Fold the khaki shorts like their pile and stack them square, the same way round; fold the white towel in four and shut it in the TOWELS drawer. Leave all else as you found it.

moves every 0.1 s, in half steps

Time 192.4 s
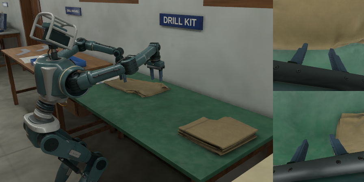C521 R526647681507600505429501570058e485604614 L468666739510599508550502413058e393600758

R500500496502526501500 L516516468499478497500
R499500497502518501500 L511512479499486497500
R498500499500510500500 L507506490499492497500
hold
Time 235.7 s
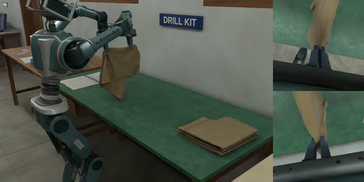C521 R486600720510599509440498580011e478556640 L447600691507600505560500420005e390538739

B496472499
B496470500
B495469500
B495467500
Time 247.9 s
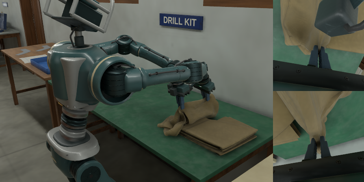C521 R589650602527590535439488579011e549584514 L550649573517599502558492419005e480573608

R482464521501500498500 L481464524499500502500
R481460524 L480462526
R483458525501500498500 L481460524501500503500
R483460525503500499500 L483460525501500503500
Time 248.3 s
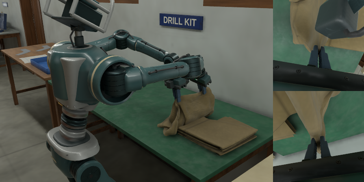C521 R585641607528589535439489579011e548580517 L545641579516599502559492419005e476567614

R482460523 L481460524501500503500
R481460524501498498500e490474518 L481460524501500503500
R479460524 L478462526
R474464519501500498500 L473466523500500504500
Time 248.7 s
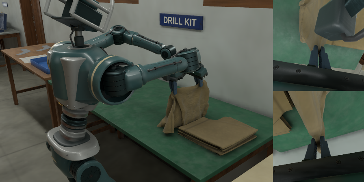C521 R581633612529589536438489578011e546575520 L541633584515599503559493419005e471562619

R466470518 L466470518e476472520
R462472517 L462470517500500504500
R462470517 L462470518500498504500
R462470517 L462470518500500504500
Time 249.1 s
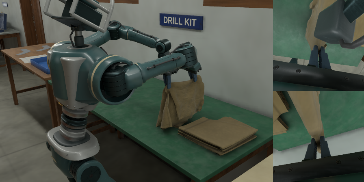C521 R573626616529588536439488578011e545571522 L533626588511599503559495420005e465556624

R462472517499500502500 L462470517500500504500
R462472517 L462472517500500504500
R462472517 L464472517500500504500
R462470517 L462470517500500504500
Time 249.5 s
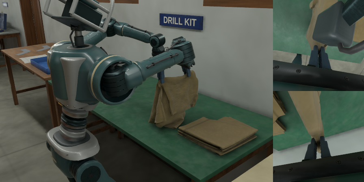C521 R565620619529589536439488578011e542567525 L525620592509600503559497419005e459552629

R462470518 L462470517499500506500
R462472517 L462470517e468478515
R464472517 L462472518500500504500
R462480518499500502500 L459480520500500504500
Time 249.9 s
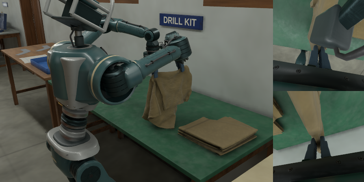C521 R557614623529589536439488578011e539564528 L518615595506600502559498419005e452548633

R459488520 L459488520
R456494521500500504500 L456494521498500504500
R454496522500498504500 L454496522
R454498522500498504500 L454498522498500504500
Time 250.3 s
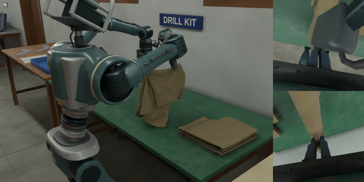C521 R548612627526590536439487578011e535563533 L508612599504600502559499419005e444548638

R454500522 L456500522
R455500520501500503500 L456500522498500504500e457498519
R455500520502500505500 L454498522
R455498520 L454498522499500502500
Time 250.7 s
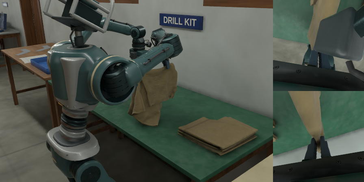C521 R537612632523590537439484578011e531563537 L497612604502600500559499419005e434548643

R456500521500498504500 L456498521499500502500
R464500517 L464498517
R476500511501500503500 L475500513499500502500
R487500505 L487500505
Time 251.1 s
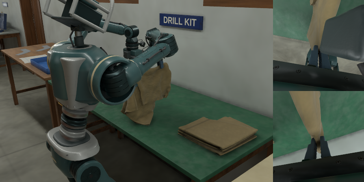C521 R529612636521591537439483577011e528563541 L489612608501600500559499419005e426550646

hold
R500500500 L500498500
hold
hold
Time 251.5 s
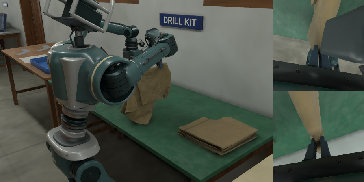C521 R528612636520591537439482577011e528563541 L489612608501600500559499419005e426550646

hold
hold
L500498500
hold
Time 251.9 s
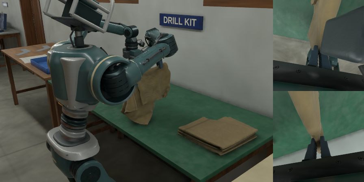C521 R528612636520591537439482577011e528563541 L489612608501600500559499419005e425550646

hold
hold
hold
B500501500
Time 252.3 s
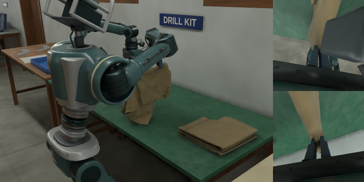C521 R528612636520591537439482577011e528563541 L489612608501600500559499419005e425550646

B502505500
B504510500
B505515500
B507519500
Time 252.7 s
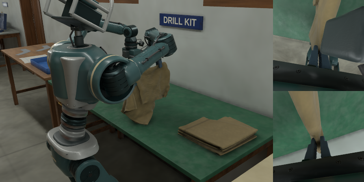C521 R527612640520591537439482577011e526563545 L488612612501600500559499419005e424550650

B509523500
B510527500
B511530500
B512533500
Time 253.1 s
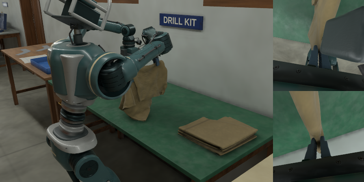C521 R524612652520591537439482577011e523563557 L484612624501600500559499419005e421550662

B513535500
B513536500
B513536500
B513536500
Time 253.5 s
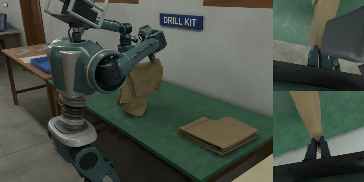C521 R519612668520591537439482577011e518563573 L480612640501600499559499419005e416550678

B513536500
B513536500
B512534500
B512531500
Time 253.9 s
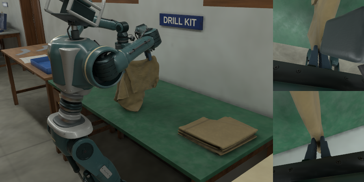C521 R514612684520591537439482577011e513563589 L475612656501600499559499419005e411550694

B510527500
B509524500
B508521500
B506516500
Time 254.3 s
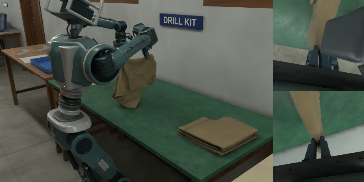C521 R511612695521591537439482577011e510563600 L472612667501600499559499419005e408550705

B504511500
B502507500
hold
hold
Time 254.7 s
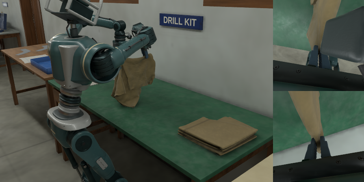C521 R510612699521591537439482577011e509563604 L470612670501600499559499419005e407550709

hold
hold
hold
hold
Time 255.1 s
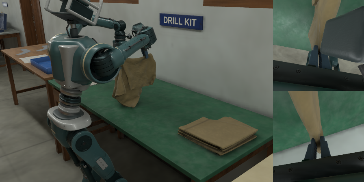C521 R510612698520591537439482577011e509563603 L471612670501600500559499419005e407550708

hold
hold
hold
hold
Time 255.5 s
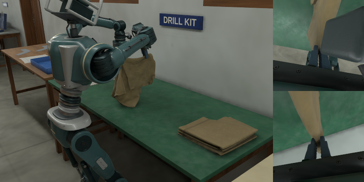C521 R510612698520591537439482577011e509563603 L471612670501600500559499419005e407550708

hold
hold
hold
hold
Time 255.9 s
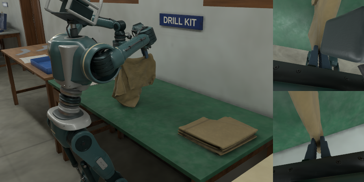C521 R510612698520591537439482577011e509563603 L471612670501600500559499419005e407550708

hold
hold
hold
hold
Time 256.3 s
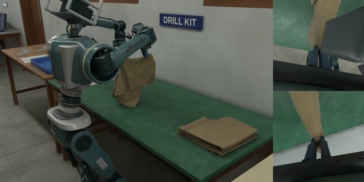C521 R510612698520591537439482577011e509563603 L471612670501600500559499419005e407550708

hold
hold
hold
hold
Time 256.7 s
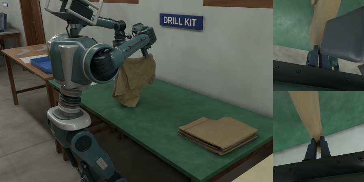C521 R510612698520591537439482577011e509563603 L471612670501600500559499419005e407550708

hold
hold
hold
hold
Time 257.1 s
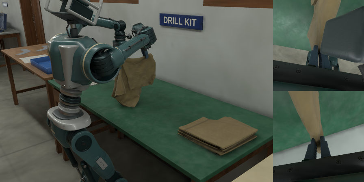C521 R510612698520591537439482577011e509563603 L471612670501600500559499419005e407550708

hold
hold
R500508500 L500508500
R499518502 L499518502
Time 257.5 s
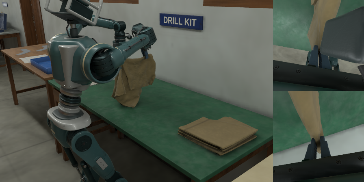C521 R510613698520591537439482577011e509563603 L471613670501600500559499419005e407550709

R499528502497500501500 L499528502
R497534503497500503500 L497532503
R497538503497500503500 L498536504
R499536502497500501500 L499538502
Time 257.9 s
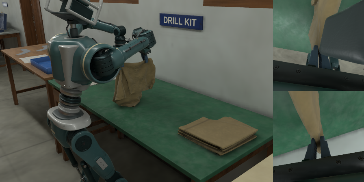C521 R510621699519592535439483578011e509567605 L470621671501600500559499419005e408553710

R499538502497500501500 L499538502
R499536502497500501500 L499536502502500501500
R502534496495500502500 L502534496
R507532490 L507532488e519504497
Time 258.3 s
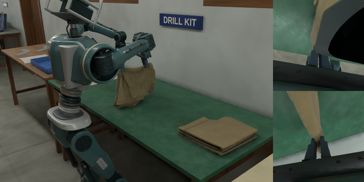C521 R510628699518593532439485578011e508572607 L470628671500600500559500419005e410557711

R512530483495500502500 L512530483501500498500
R515530480495500502500 L515528480
R515528480495500502500 L513528479501500498500
R516528478495500502500 L515528480
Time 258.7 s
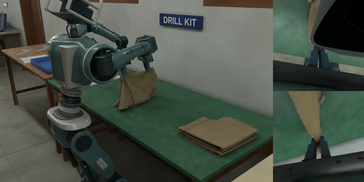C521 R513635695517594529440486578011e511575605 L473635667501600501559500419005e416558709

R516528478495500502500 L515528480501500498500
R513530479495500502500 L516528478502500496500
R513528479496500500500 L514528478
R513528479496500500500 L513528479501500498500
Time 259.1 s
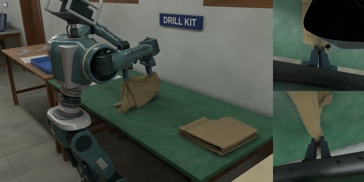C521 R516642690516596525440489579011e514577603 L477642662503600502559500419005e423561707

R515528480495500502500 L515528480503500499500
R515528480495500502500 L516528478
R516528478495500502500 L516528478501500498500
R516528477495500502500 L514526478e528508486
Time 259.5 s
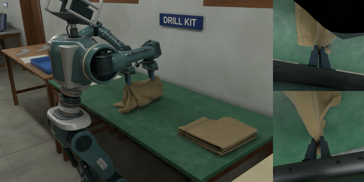C521 R520648686514597521440491579011e516580601 L480648657504600503559500419005e430564705

R516526477496502500500 L516524477e532506481
R516524477496500500500 L517524475
R516524477496500500500 L516526477
R516524477496500500500 L516526477
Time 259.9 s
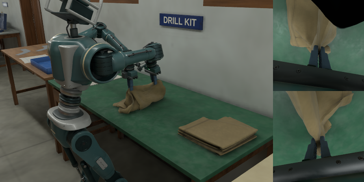C521 R523654680514597518440494580011e518583598 L484654652504600503559500419005e436566701

R516524477496500500500 L516524477
R516526477497500503500 L516524477
R516526477497500503500 L516524477
R516526477496500500500 L516524477
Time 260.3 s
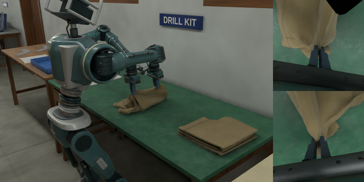C521 R527659675513598515440495580011e520585595 L488659647504600503559500419005e442570697

R519524476496500500500 L515526474
R516524477496500500500 L516526477
R516524477 L516524477
R516524477497500501500 L516524477
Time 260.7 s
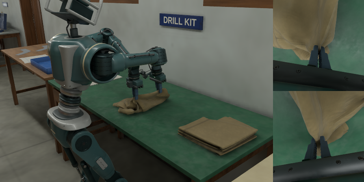C521 R531665670512598513440497580011e522587592 L492664642504600503559500419005e448575692

R517524475495500502500 L517524475
R516526477 L517524475
R518526477496502500500 L516524477e523516473
R516526477 L516526477e519516476
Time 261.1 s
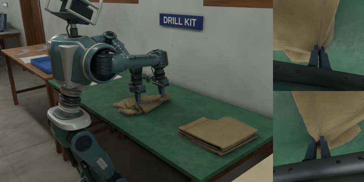C521 R534670666512599510441499581011e524590590 L495669637504600503559500419005e453579687

R516524477497500501500 L517524475e520520474
R517524475 L517524475e517520475
R519522476 L517524475e515518474
R516524477 L515524476
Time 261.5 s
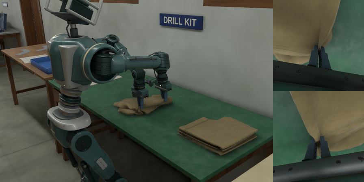C521 R538675660511599508441500581011e525593586 L499675632503600503559501419005e457584681

R515518480 L515516480499500497500
R510514487 L511512485
R505506493 L506508492
hold
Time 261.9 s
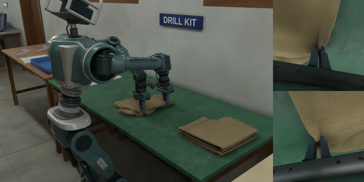C521 R540678657511599508441500581011e526594584 L501678629505600503559500419005e459586678

hold
hold
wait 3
R500500500500500500506 L498500499499500502510
L498500499499500502504
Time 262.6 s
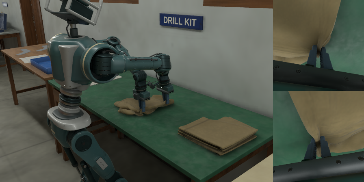C521 R540678657511599508441500581012e526594584 L501678629504600503559500419011e459586678

R500500500500500500518 L500500500500500500517
R501500498
R503500499498500499520 L501498498500500500529
R503498499
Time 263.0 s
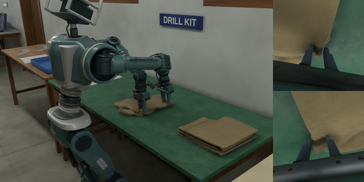C521 R541678657511599508441500581039e526594584 L501678629504600503559500419027e459586678

R500498500500500500500 L503498499
hold
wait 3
R500498500 L500498500
R500480500 L500482500
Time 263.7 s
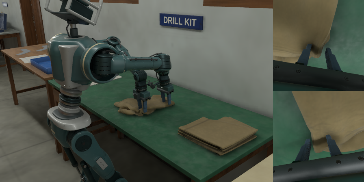C521 R541677657511599508441500581042e527594584 L501677629504600503559500419038e459586677

R500458500 L500460500500500500505
R500434500 L500434500
R500422496500500500503 L494422504502500501506e489448515
R505438483499500502500 L475440528502504501500e478454532
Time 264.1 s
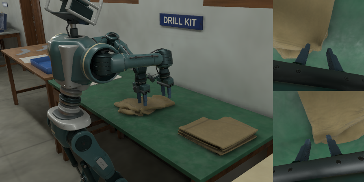C521 R541664657512599508441500581045e529586581 L501664629504600503559500419045e457578680

R507466468498500504500 L453468554499508502500e459464556
R510482461498500504500 L442482569499508502500
R509484458497500503500 L442484571499510502500
R509482458497500503500 L442484569499510502500
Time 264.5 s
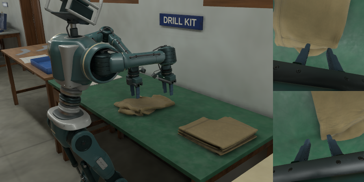C521 R542659649509599507441500581045e532582573 L489658642504600502554500416045e446572693

R509484458498500504500 L440484570499510502500
R510484461498500504500 L440484570501510503500e428476552
R510484461497500503500e508482466 L440484570501510503503e424476546
R508484460497500503500 L440482570501508503500e418480543
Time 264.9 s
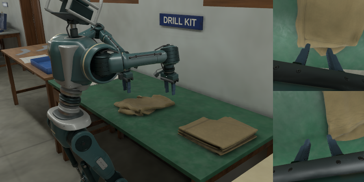C521 R545655640507600505441500581045e534579565 L476655657503600502547500412046e430567705

R509484458497500503503 L440482570499508502500
R509482458498500506500 L442484571499510502500
R509482458498500506500 L440484570500510504500
R510484461497500503500 L441482568501510503500
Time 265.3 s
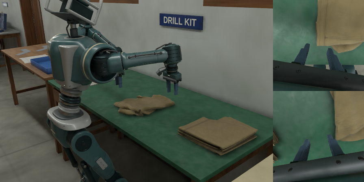C521 R547651631504600504441499580048e535577557 L463651672502600501541500409048e409566714

R510484461497500503500 L440482570501510503500
R508484460 L440484570499510502500e393518511
R509482458497500503500 L440484570499508502500e389524505
R510482456497500503500 L440482570499508502500
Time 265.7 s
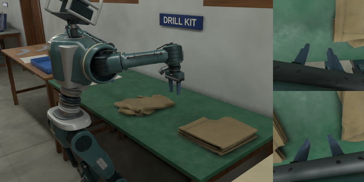C521 R549647622502600501441500580048e536575549 L449647687502600500534500406048e385569716

R510484461498500504500 L441482566501510503500
R507488468498500504500 L453486554501508503500
R505490478 L466492538499506502500e450526490
R503496488 L482496521e476520494
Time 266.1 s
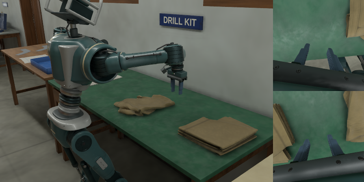C521 R550644615500600501441500580048e536574542 L439644698501600500528499404048e368575714

hold
L502500501502500501500
hold
L500500500 B500499500
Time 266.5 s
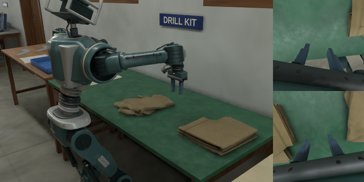C521 R550645614500600500441500580048e536574542 L438644699500600500528500404048e367575714

B500495500
B500489500
B500481499
B500475499
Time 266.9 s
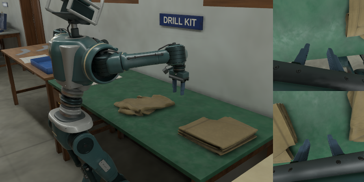C521 R553644611500600500441500580048e538574538 L441644696500600500528500404048e370575710

B500470499
B500468499
B500469499
B500473499
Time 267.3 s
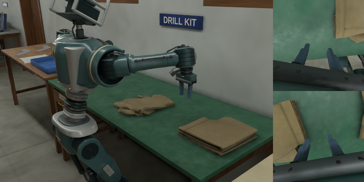C521 R561645599500600500441500581048e546574527 L449644684500600500528500404048e378575699

R500498500 B500478499
B500484499
B500491500
hold
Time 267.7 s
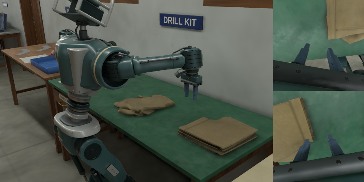C521 R566644593500600501441500581048e550574521 L454644678500600500528500404048e383575693

hold
hold
hold
hold
